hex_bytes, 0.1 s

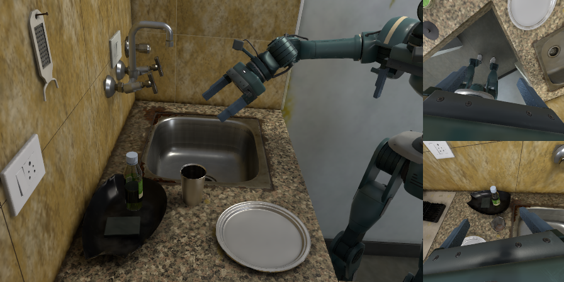R 36 400 826, -74 62 -25, -32 0 95, 110. L 470 335 774, 0 100 0, -70 0 71, 110. Camera 1554, 4 52 85, 100 -7 0

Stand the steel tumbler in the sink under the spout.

7908028578008008000007FF7FF88F800800800000
